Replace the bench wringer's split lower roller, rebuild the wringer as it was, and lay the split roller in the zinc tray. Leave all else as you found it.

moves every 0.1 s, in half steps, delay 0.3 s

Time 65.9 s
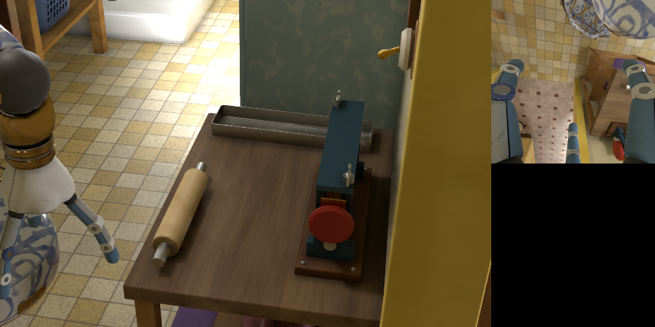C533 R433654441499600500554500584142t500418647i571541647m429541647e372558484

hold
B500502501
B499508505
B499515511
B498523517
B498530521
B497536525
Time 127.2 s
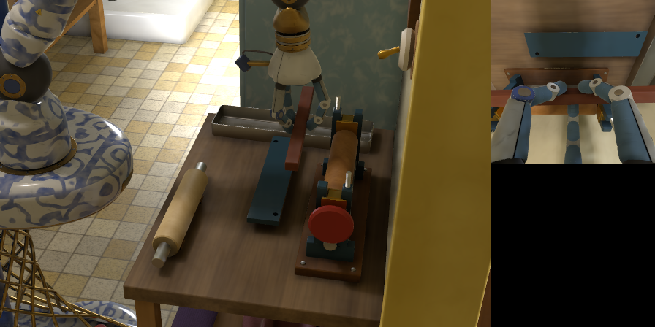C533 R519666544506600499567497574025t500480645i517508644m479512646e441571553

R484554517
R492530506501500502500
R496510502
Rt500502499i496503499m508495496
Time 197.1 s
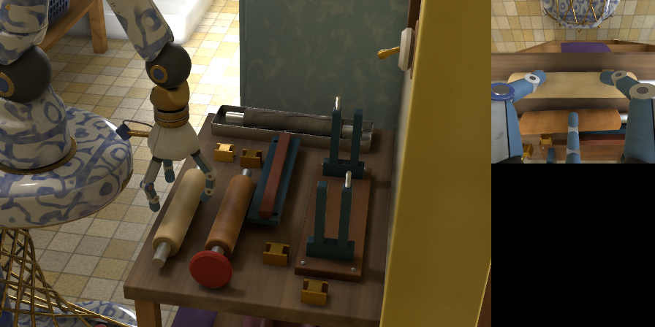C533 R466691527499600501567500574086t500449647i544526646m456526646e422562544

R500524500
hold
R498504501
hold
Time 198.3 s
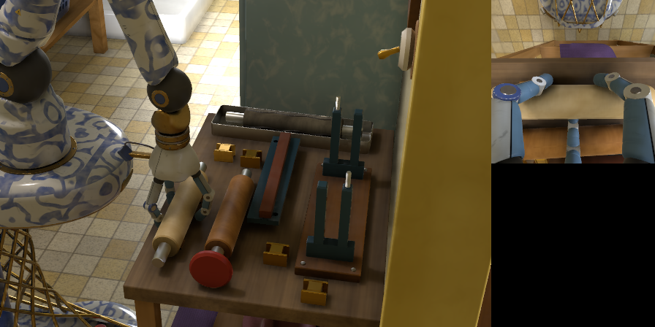C533 R465701527499600500567500574064t500460647i535520647m466520646e431566541

Rt500506497i495500497m511493496
Rt500510497i492499496m516491495
Rt500508498m515491495
Rm513491496
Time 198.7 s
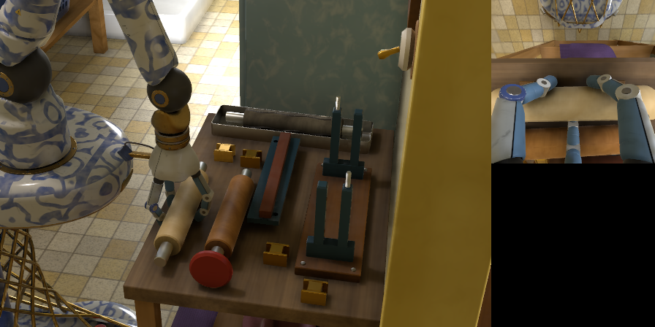C533 R466701527499600500567500574054t500465647i528514647m466520647e431566541

Ri492500498m512491496
hold
hold
R500486500i492502499
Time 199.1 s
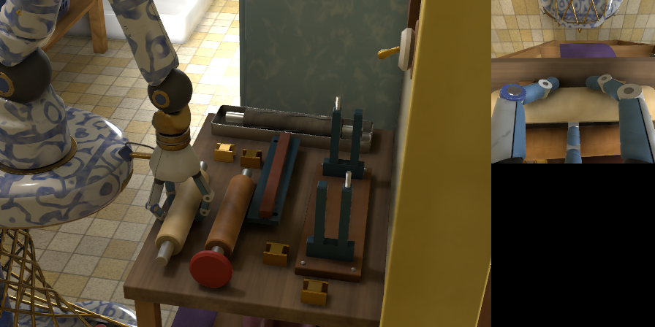C533 R466702527499600500567500574051t500469646i528514645m467519647e431566541

R500472500
R503458501
R512448501i493497497m514492496
R538436501499500498500
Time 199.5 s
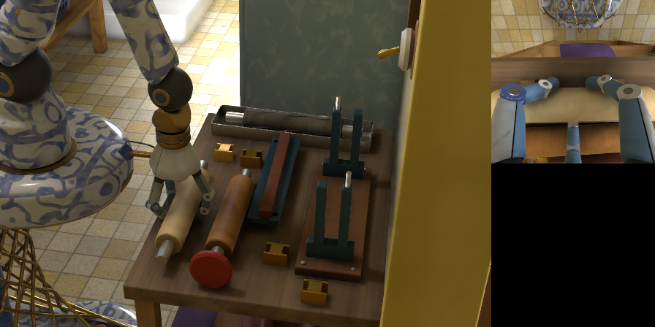C533 R466700527499600500567500574050t500469646i527514645m467519647e430566541

R567430500
R585432499
R589432499499500498500t500505498i494501499m513492496
R589432499
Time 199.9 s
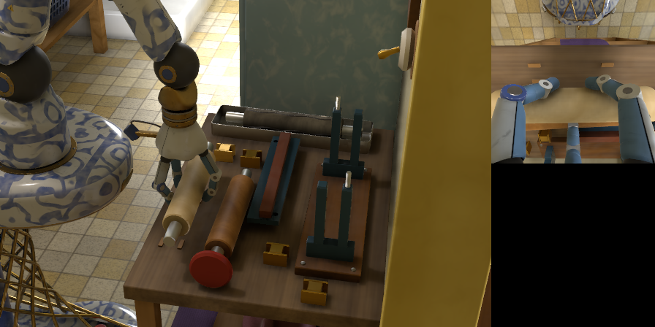C533 R471689527500600500567500574049t500469646i526512645m467519647e423563544

R589434499
R590434501500500496500
R589434499
R589434499
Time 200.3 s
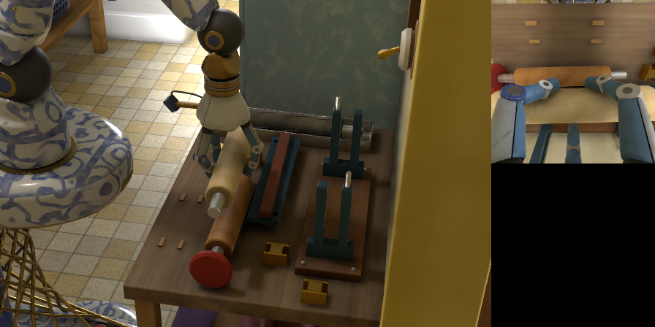C533 R490675527500600500567501574049t500470645i526512645m467520647e426563545

R592436500500498496500t500504499i493502498m512491496
R594440499
R596446498e564540499
R600466498
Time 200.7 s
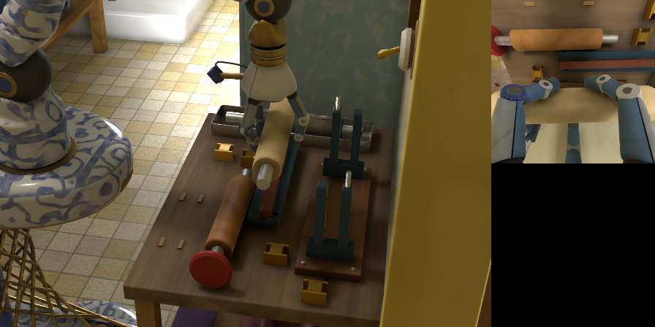C533 R510661527501600500567500574049t500470645i526512645m467520647e434567544

R598488502500500496500
R567516500i495499499m513492496
R533534499
R511524499
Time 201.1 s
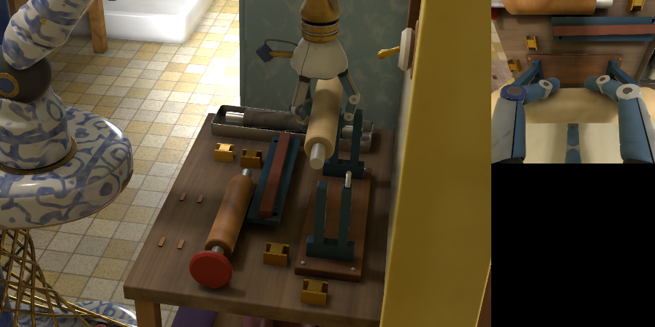C533 R531653527502600500566499575049t500470645i525513644m466519647e448576543

R503508501
hold
R498496501499500498500
hold
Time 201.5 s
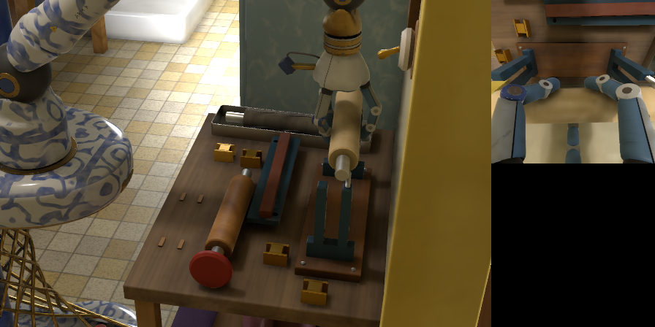C533 R538658527503600500566498575049t500470645i526512645m467519647e456584542

R497496499i493501498
R495502498501504502500
R490510498502506504500
R493526499
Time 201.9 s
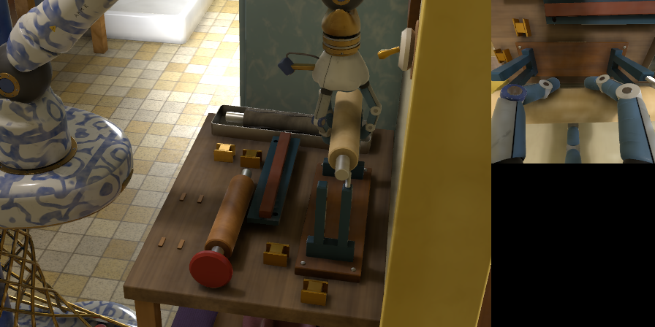C533 R538659527503600499566498575049t500470645i526512645m467519647e456583542

R497538499501502502500
R500552500499502503500
R500562500499500503500
R498566501
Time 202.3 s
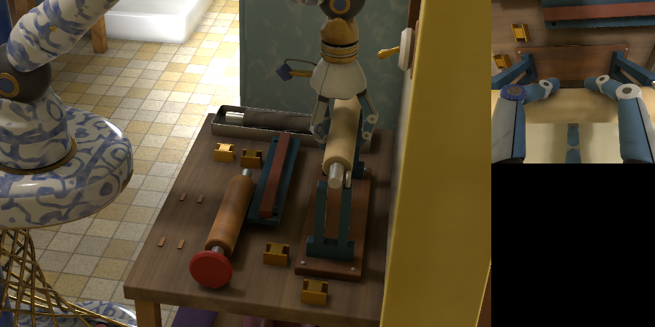C533 R536663526502600500568499573048t500470645i526512645m467519647e456583542

R499566498
R499566498
R500562500
R498550501
